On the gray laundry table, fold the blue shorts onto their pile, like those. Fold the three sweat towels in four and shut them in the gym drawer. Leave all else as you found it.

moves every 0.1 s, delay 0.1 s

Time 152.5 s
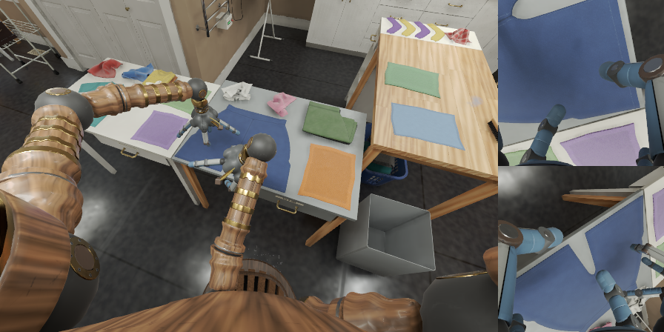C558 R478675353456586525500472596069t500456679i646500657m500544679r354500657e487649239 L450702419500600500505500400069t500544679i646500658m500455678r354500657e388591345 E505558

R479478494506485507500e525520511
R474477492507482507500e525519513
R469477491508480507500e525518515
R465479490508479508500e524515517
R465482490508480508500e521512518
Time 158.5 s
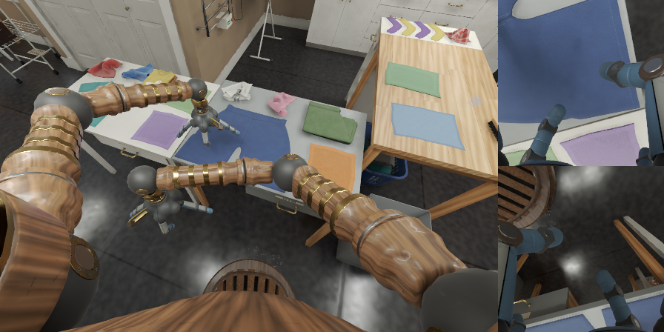C558 R426699317498600499494501600069t500456679i646500657m500544679r354500657e532631324 L450702418500600500505500400069t500544679i646500658m500455678r354500657e388591344 E505558

R505503502501500499500e500497502
R504502501501500499500e500498501
R504501500e499499501
hold
hold
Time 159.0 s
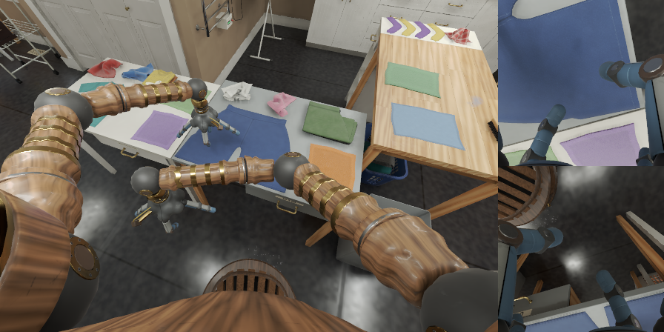C558 R428701319500600500495500600069t500456679i646500657m500544679r354500657e532630325 L450702418500600500505500400069t500544679i646500658m500455678r354500657e388591344 E505558

hold
B502502498
B506508495
B511516490
B516523485
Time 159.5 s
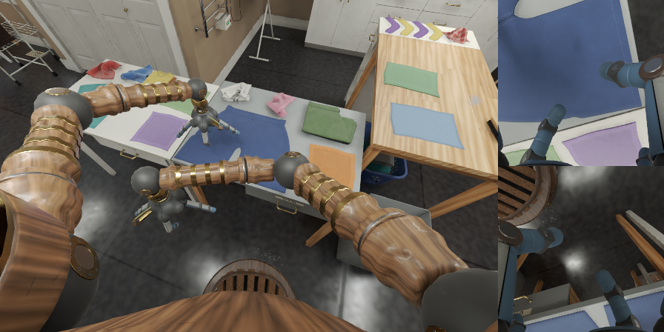C558 R428701319500600500495500600069t500456679i646500657m500544679r354500657e532630325 L450702419500600500505500400069t500544679i646500658m500455678r354500657e387591344 E505558

B521529481
B525535478
B529540474
R501499498 B532544470
B535548468
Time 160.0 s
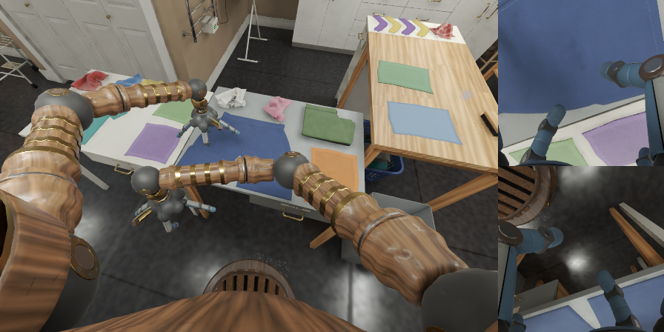C558 R428701319500600500495500600069t500456679i646500657m500544679r354500657e532630325 L450702419501600500505500400069t500544679i646500658m500455678r354500657e388591345 E505558

B537551466
B539552465
B540553465
B539553465
B538552465
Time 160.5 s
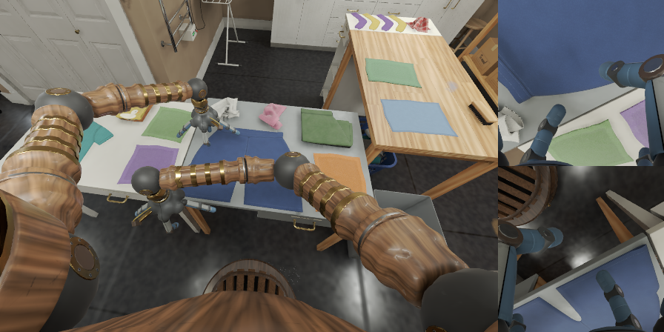C558 R428701319500600500495500600069t500456679i646500657m500544679r354500657e533630325 L450702418501600500505500400069t500544679i646500658m500455678r354500657e389591344 E505558

B537549467
B534547469
B531543471
B528538474
B524532479
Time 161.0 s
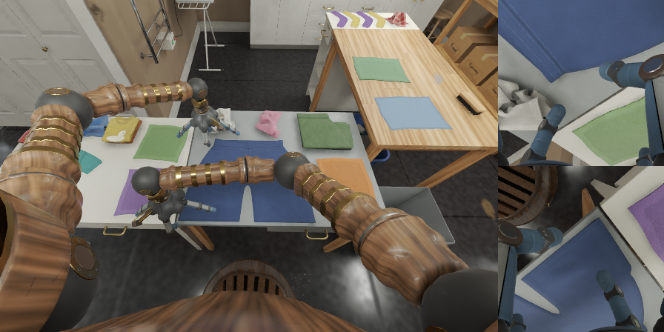C558 R429701318500600500495500600069t500456679i646500657m500544679r354500657e534630323 L451702418501600500505500400069t500544679i646500658m500455678r354500657e390591341 E505558

B519527483
B514520487
B509513491
hold
hold
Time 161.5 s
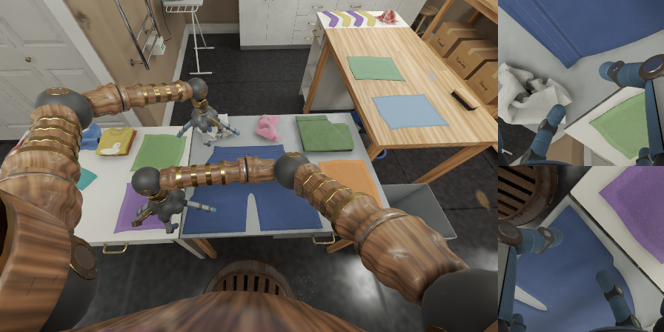C558 R429701318500600500495500600069t500456679i646500657m500544679r354500657e534630324 L451702417501600500505500400069t500544679i646500658m500455678r354500657e389591343 E505558

hold
hold
hold
hold
hold
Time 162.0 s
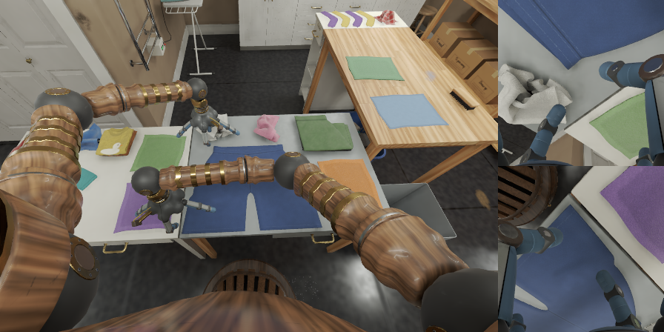C558 R428701319500600500495500600069t500456679i646500657m500544679r354500657e532630325 L450702418500600500505500400069t500544679i646500658m500455678r354500657e388591344 E505558

hold
hold
hold
hold
R501503499e499503500 L501503499e503506501
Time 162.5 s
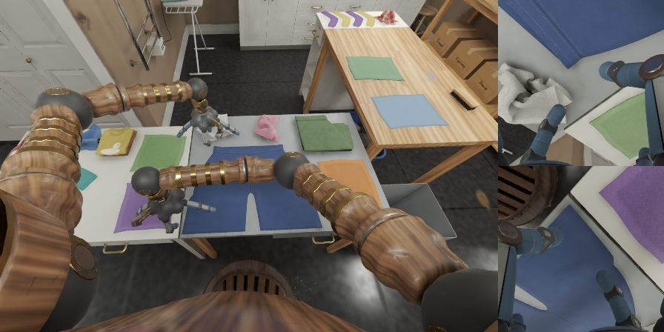C558 R428701318500600500495500600069t500456679i646500657m500544679r354500657e532630325 L450702418500600500505500400069t500544679i646500658m500455678r354500657e388591344 E505558

R501510499e499510500 L501510499e503513501
R501518499e499517500 L501518499e503521501
R501523499e499521499 L500523499e504525501
R501523499e499522499 L501523499e504525501
R500521499e499521500 L501521498e503524501
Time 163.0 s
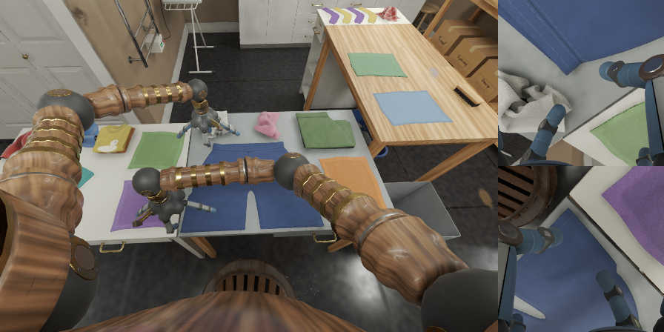C558 R428703318500600500495500600069t500456679i646500657m500544679r354500657e532631324 L450704418500600500505500400069t500544679i646500658m500455678r354500657e389592344 E505558

R500521499e499521500 L501520498e502524501
R501518499e499520501 L500517499e502522501
R501511499e499516502 L501511499e501517501
L501503499
hold
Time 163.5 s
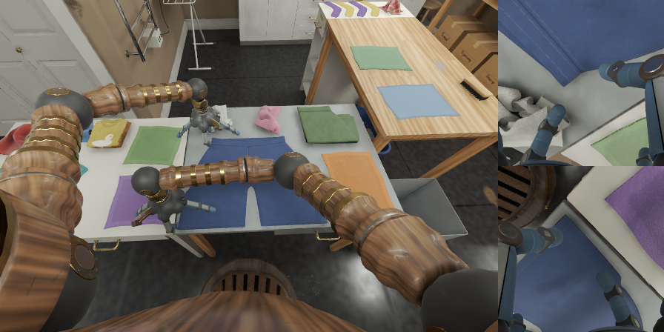C558 R428701318500600500495500600069t500456679i646500657m500544679r354500657e532630325 L450702418500600500505500400069t500544679i646500658m500455678r354500657e388591344 E505558

hold
hold
hold
R502504500 L502503498500502500500
R502508501 L503507497500503500500
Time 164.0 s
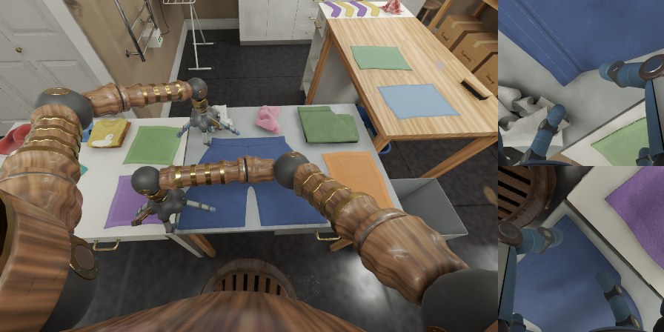C558 R428702319500600500495500600069t500456679i646500657m500544679r354500657e532630325 L450703418501600500504500400069t500544679i646500658m500455678r354500657e388591344 E505558

R502511501 L503509496500504500500
R503511501 L504511495500505500500
R503513502500501500500 L505512495500506501500
R503514503 L505512495501506501500
R503514502 L504512496501505500500
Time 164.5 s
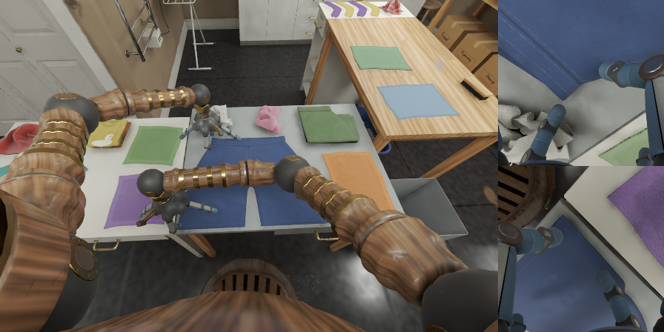C558 R429709320500600500496500600069t500456679i646500657m500544679r354500657e533633323 L452709416500600500494500400069t500544679i646500658m500455678r354500657e390595344 E505558

R502513502e501501499 L504512496500505500500
R502511502 L504510496500505500500
R502508501 L504507496500504500500
R502504500 L502504497
hold
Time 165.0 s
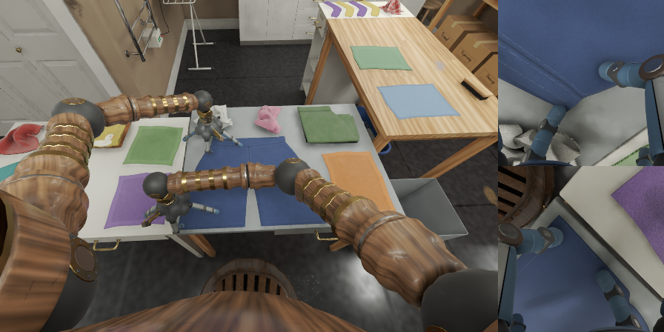C558 R430715321500600500496500600069t500456679i646500657m500544679r354500657e534634322 L454715415500600500487500401069t500544679i646500658m500455678r354500657e392598344 E505558

R501500499
Lm500500501
hold
R501501499t500499500 Lt500501500
hold
R501502499m500501501 L501501499m501500500
Rt500499501
hold
Lm501500501
hold
Rm500502501
hold
R501501499
hold
Lm501499500
hold
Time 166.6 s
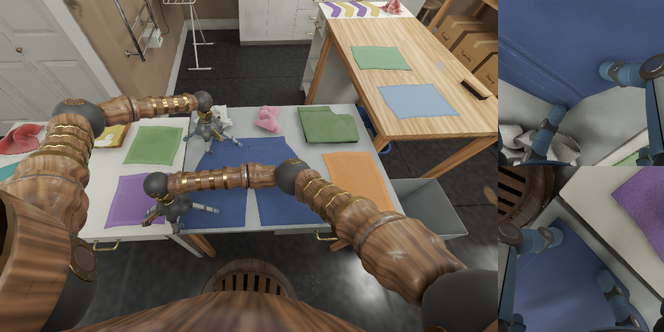C558 R430715322500600500496500600069t500456679i646500657m500544679r354500657e533634322 L454715415500600500487500401069t500545679i646500658m500456679r354500657e392598344 E505558

Rm499502501
Rt500502500m500499500 L501500498t500497500m501502500
R501502500t500507498i497500502m500491497r503500502 L501500497t500495498i499500500m500507498r501500501
R501502501t500515495i493500506m500479493r507500506 L500501496t500486495i496500503m500521493r506500505
R501501502t500524489i492500506m500466484r508500506 L500500496t500476489i493500506m500535483r508500506
R501500502t500527486i492500506m500462478r508500506 L500499496t500472486i492500506m500539477r508500506
R500500502t500519490i492500506m500474485r508500506 L501499496t500480490i492500506m500528484r508500506
R500501502t500506500i492500505m500494500r508500505 L501500496t500491498i492500506m500510498r508500506
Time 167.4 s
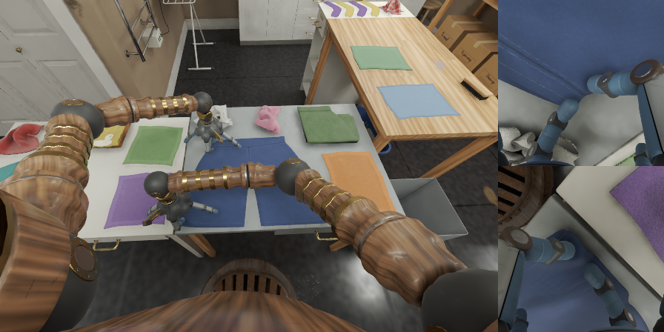C558 R430715323500600500496500600002t500485666i637500664m500506661r363500664e534634322 L453715414500600500487500401001t500515666i638500664m500494660r362500664e391599343 E505558

R501502502t500480512i509500493m500528517r491500493 L500501496t500519512i509500493m500472517r492500494
R501499498t500474514i511500492m500532518r489500492 L501498499t500522512i511500491m500469518
Rt500482509i509500493m500528514r491500493 Lt500518509m500472514r489500491
R501499498t500491504i505500496m500516507r495500496 L501498500r495500496
Rt500494501m500507503 Lm500494503
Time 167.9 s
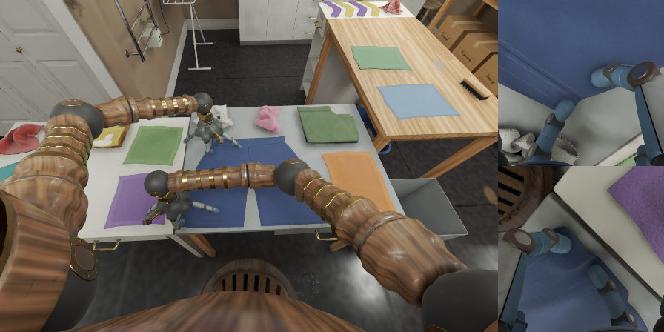C558 R430715323500600500496500600044t500468678i643500660m500531677r357500660e533634322 L453715413500600500487500401043t500533678i645500658m500469677r355500659e391599343 E505558

Rt500495499m500507503 Lt500503500m500495503
Rt500497498 Lt500504500m500495503
Rt500499499m500507503 Lm500495503
Rt500503500i498500502m500495499r502500502 Lt500502500m500494502
R501502499t500511497i493500506m500482492r507500506 L501502500m500494502
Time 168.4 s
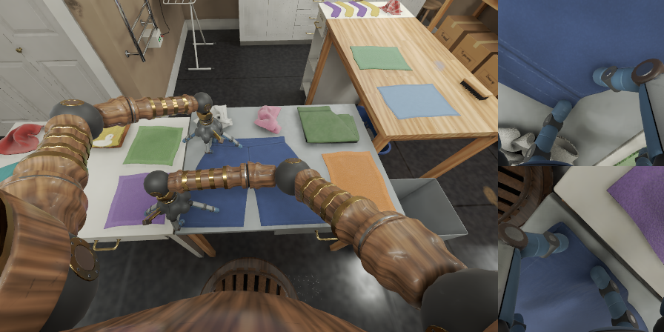C558 R430715323500600500496500600048t500465676i646500658m500532678r354500658e533634322 L453715414500600500487500401047t500535678i646500657m500468678r354500657e390599344 E505558

R501503499t500520491i492500506m500470483r508500506 Lm500493503
R501503498t500518491i492500506m500474485r508500506 L500502499t500501501
R501502499t500489506i506500495m500519509r494500495 Lt500500501m500491504
R501502499t500480511m500529515
R501503499m500528513 L501503499t500500501m499490504
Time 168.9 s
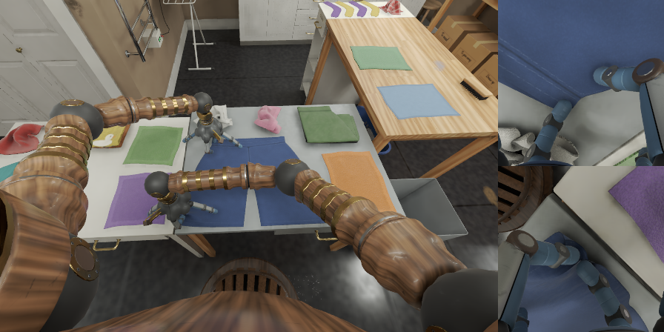C558 R430716323500600500496500600009t500481671i639500663m500509667r361500663e533635322 L453715414500600500487500401047t500535678i646500657m500468678r354500657e391599344 E505558

R501506499t500484507m500516506
Rt500491506m500510506 L500504499t500499501m500497503
R501505500t500473506i498500502m500489502r502500502 L500504498t500496500m500502501
R501505500t500483499i494500505m500452489r506500505 L500503497t500495500m500503501
R502505500t500499493i493500506m500435469r507500506 L500504495t500495500m500504500
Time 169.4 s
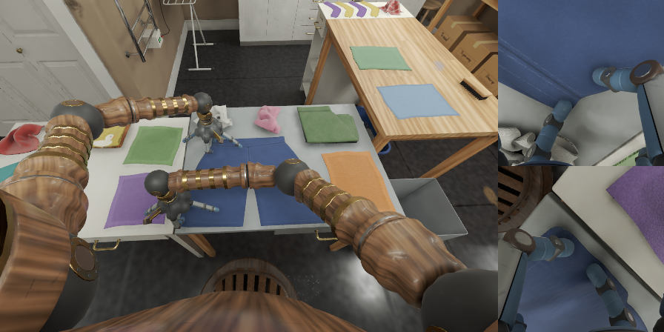C558 R429716325500600500496500600030t500467676i645500658m500517676r355500658e533634323 L453715414500600500487500401043t500532679i646500657m500469678r354500657e390599344 E505558

R502505499t500509492i492500506m500447468r508500506 L500503494t500495500m500504500
R501502501t500507496i492500506m500475480r508500506 L500503494t500496500m500503501
R501501502i492500506m500490490r508500506 L500502495t500496500m500503501
R501501503t500507498i492500505r508500505 L500502495t500496500m500503501
R501502503t500490506i512500490m500535522r488500490 L500503495t500496501m500504501
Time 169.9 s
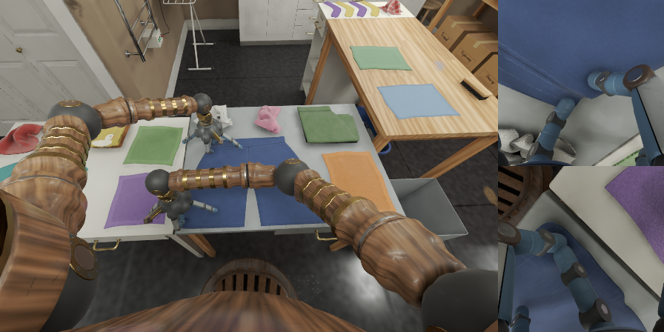C558 R429716325500600499496501600000t500462672i633500668m500471659r367500668e533634322 L453715412500600500487500401030t500525678i646500657m500475678r354500657e389599343 E505558

R501502503t500497507m500549520 L500503495t500496501m500504501
R501502503t500456507i512500491m500531518r488500491 L500503495t500495500m500504501
R501504503t500463505i499500501m500486492r501500501 L500504495t500496500m500504501
R501506502t500481503i492500506m500461476r508500506 L500504495t500493497i499500501m500508496r501500501
R501506500t500505500m500457466r508500506 L500504495t500482489i496500504m500525484r504500503
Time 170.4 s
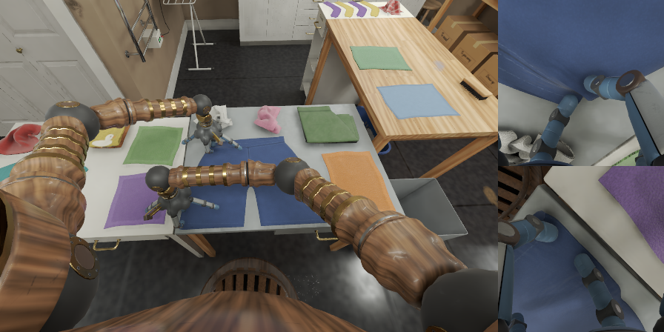C558 R429715327500600499496501600038t500441679i644500659m500498676r356500659e533634323 L453715411500600500487500401017t500519679i646500657m500481678r354500657e388599343 E505558

R501505499t500508499i492500506m500473475r508500506 L500503495t500472481i493500506m500537472r508500506
R501504501t500507499i492500505m500492492r508500505 L500500496t500475482i492500506m500534473r508500506
R501499499500500500500t500507498i492500505m500504505r508500505 L501499499i492500506r508500506
Rt500518494i492500505m500506507r508500505 Li492500506r508500506
Ri492500505m500503503r508500505 L501500500i492500505r508500505
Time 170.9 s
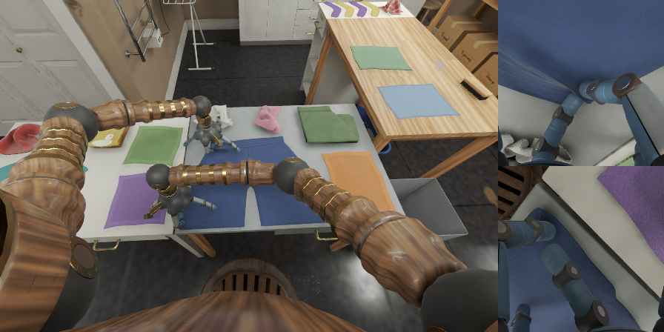C558 R429715327500600496495504600000t500448677i630500669m500462651r370500669e533634323 L453715409500600500487500401001t500511675i636500665m500490674r364500666e388599342 E505558

Rt500509497i492500505m500499498r508500505 Li492500505m500532473r508500505
Rt500500501i491500504r509500504 Li492500505r508500505
Rt500497501i492500504m500503502r508500504 Li492500505r508500505
R501498499t500462506i499500500m500545534r501500500 Li491500505r509500505
R501496499t500447505i527500482m500568539r472500482 Li491500504r508500504
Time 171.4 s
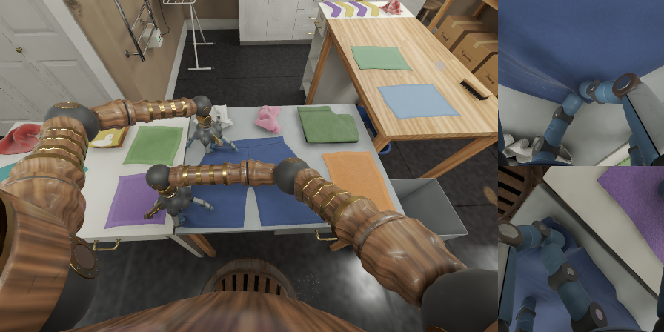C558 R429715327500600497495503600000t500457674i618500675m500459647r382500676e533634322 L453716409500600500487500401001t500511675i624500673m500490674r377500673e388599342 E505558

R501494498501500500500t500461503m500583526
R501493497t500483500 Li496500502r504500502
R501493496501500500500t500496500
R501493496
R502493495501500500500t500502500
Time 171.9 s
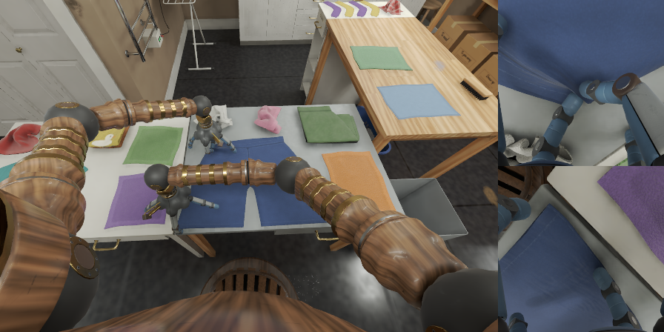C558 R430713326500600498495502600113t500410679i645500658m500542679r355500658e533633323 L453716409500600500487500401001t500511675i617500676m500490674r384500677e388599342 E505558

R502494494t500507500
R502495493501500500500t500513500
R502497493501501500500t500516500
R502498493t500515500
R502499494501500500500t500511500
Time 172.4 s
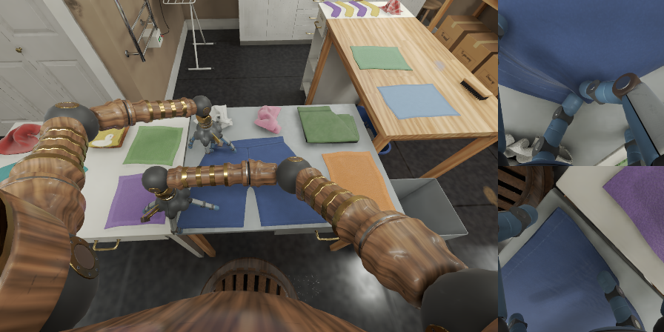C558 R430710323500600500496500600103t500425679i646500658m500547679r354500658e534634323 L453716409500600500487500401001t500511675i617500677m500490674r385500677e388599342 E505558

R501499496t500511500
Rt500512500
Rt500513500
Rt500513500
Rt500506498i500500501m500492497
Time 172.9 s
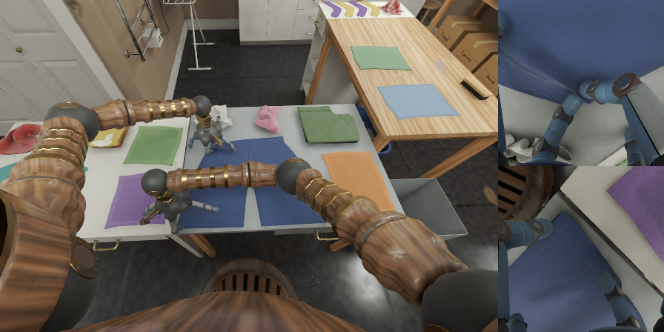C558 R430710322500600501496499600086t500442680i646500658m500547679r354500658e534634323 L453716409500600500487500401001t500511675i617500677m500490674r385500677e388599342 E505558

Rt500517494i496500504m500474490r503500503
Rt500504500i500500501m500502500r500500499
Ri501500499r499500499
Rr498500498
hold
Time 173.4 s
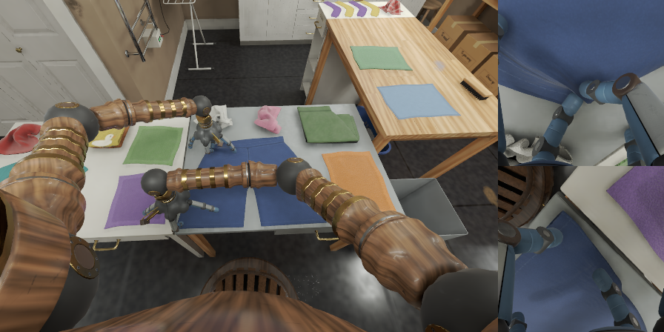C558 R430710322500600501496499600068t500454678i645500658m500541677r355500658e534634323 L453716409500600500487500401001t500511675i617500677m500490674r385500677e388599342 E505558

Ri503500497
hold
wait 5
R501502499
R501505499
R501507499
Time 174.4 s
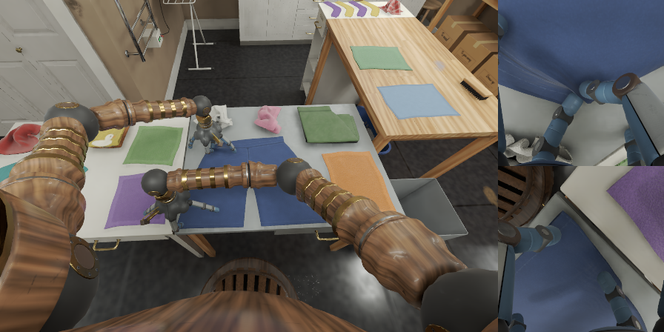C558 R430711322500600501496499600075t500453679i643500660m500547678r354500658e534634322 L453716409500600500487500401001t500511675i617500677m500490674r385500677e388599342 E505558

R501507499e500500500
R502507499e500499501
R502505499
R501502499499500500500
hold
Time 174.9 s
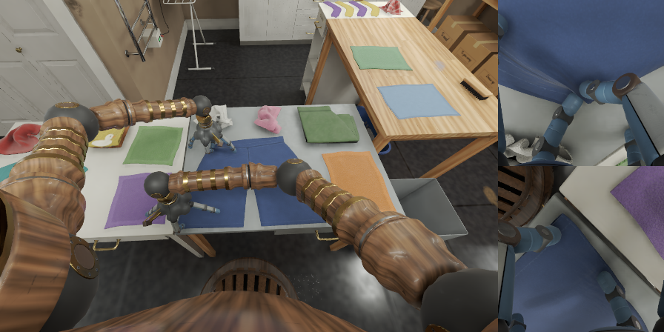C558 R431714322500600500496500600075t500453679i643500660m500547678r354500658e534635322 L453715409500600500487500401001t500511675i617500677m500490674r385500677e388599342 E505558

hold
R501500499
hold
R501501499
R501503499
R501504499
R501505499
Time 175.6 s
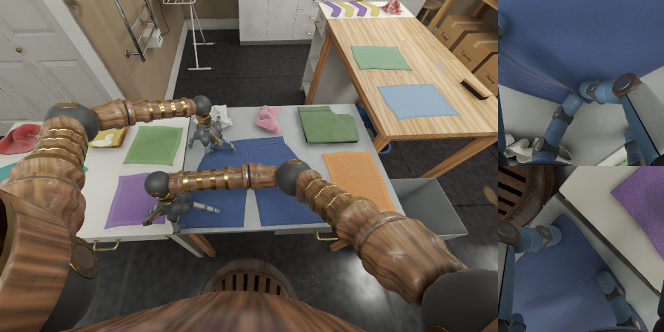C558 R431715322500600500496500600075t500453679i643500660m499547678r354500658e534635322 L453715409500600500487500401000t500511675i617500677m500490674r385500677e388599342 E505558

Rm501500501
hold
R501504499
hold
R501504500
R501503501
R501504502
R501504502m502502502
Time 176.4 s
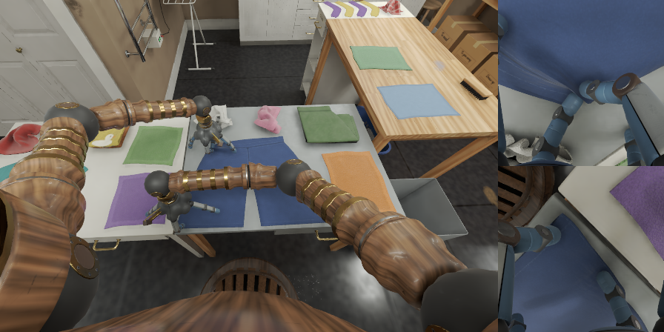C558 R430715323500600500496500600074t500452679i643500660m499546678r354500658e534635322 L453715410500600500487500401001t500511675i617500677m500490674r385500677e388599342 E505558

R501503502t500501500
R501503503m502504502
R501503503m502505502
R501503503m501507502
R501503503
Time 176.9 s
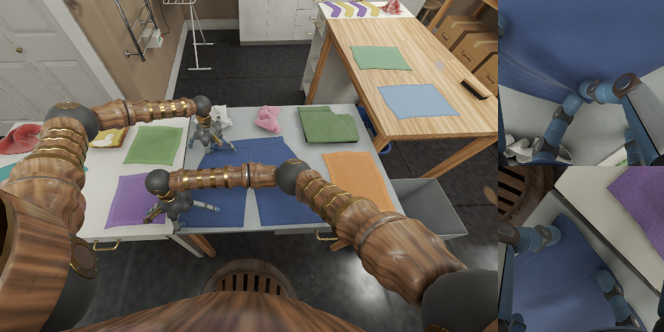C558 R430715324500600499496501600072t500452679i643500660m500543678r354500658e534635322 L453715410500600500487500401001t500511675i617500677m500490674r385500677e388599342 E505558

R501503503m500508502
R501503503t500502500m500508502
R501503503m500509502
R501503504
R501503504
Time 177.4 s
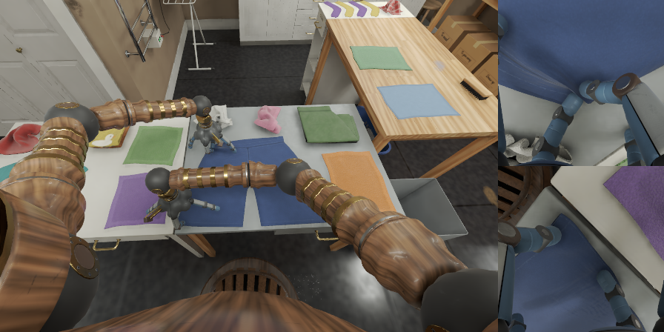C558 R430715325500600500496500600073t500453679i643500660m501545678r354500658e534634322 L453715410500600500487500401001t500511675i617500677m500490674r385500677e388599342 E505558

R501503503m500508502
R501503503
R501503504
R501503504m499507502
R501503504t500500501
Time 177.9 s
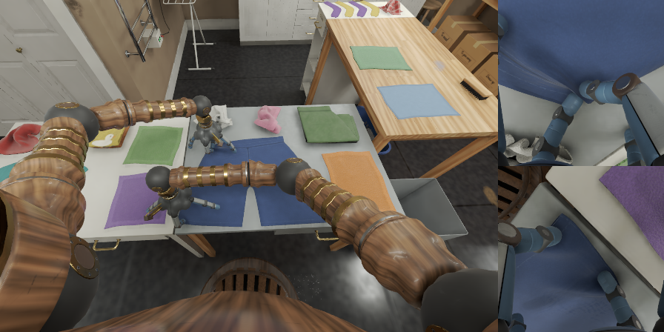C558 R430715327500600500496500600074t500454679i643500660m501548679r354500658e534634323 L453715410500600500487500401001t500511675i617500677m500490674r385500677e388599342 E505558

R501503503m499507503
R501504503t500499500
R502504503
R502504504
R501503504
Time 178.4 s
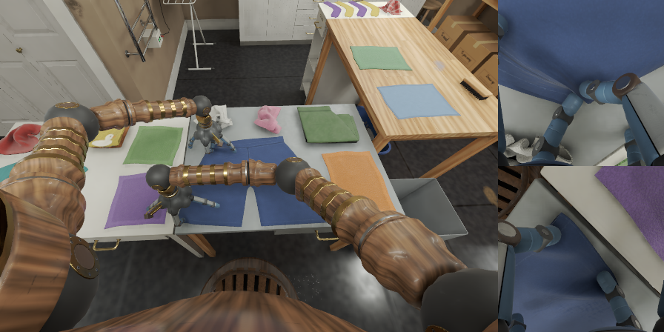C558 R430715329500600500496500600075t500452679i643500660m500547679r354500658e534634323 L453715410500600500487500401001t500511675i617500677m500490674r385500677e388599342 E505558

R501503504t500501500
R502503503
R502503503
hold
hold
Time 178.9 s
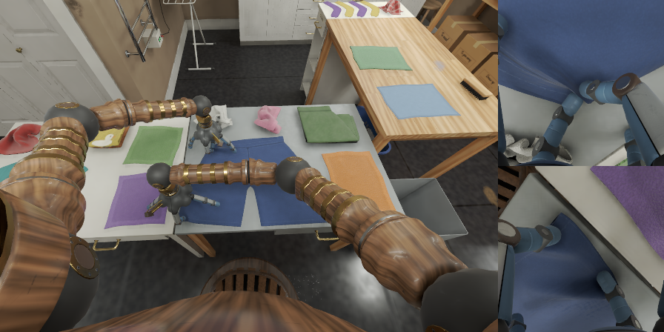C558 R430714330500600500496500600075t500453679i643500660m500547679r354500658e534633323 L453715410500600500487500401001t500511675i617500677m500490674r385500677e388599342 E505558

Rm501508502
R501504501
Rt500501500
hold
hold
R502503500
hold
Rm501507501
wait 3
Rm501505502
Rm501504502
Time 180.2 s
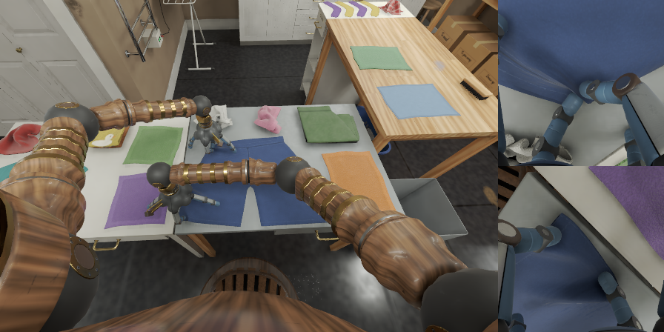C558 R430715331500600500496500600076t500453679i643500660m500549679r354500658e533633323 L453715410500600500487500401000t500511675i617500677m500490674r385500677e388599342 E505558

hold
Rm501503502
Rt500499500
R502502500
Rt500502500i503500497m500499501
Rt500505499i502500498m500493498r501500501
Rt500514496i499500501m500480493r506500505
Rt500520492i495500504m500470487r508500506
Rt500514495i492500506m500479492r508500506
R501501499t500489504i505500495m500515506r495500496
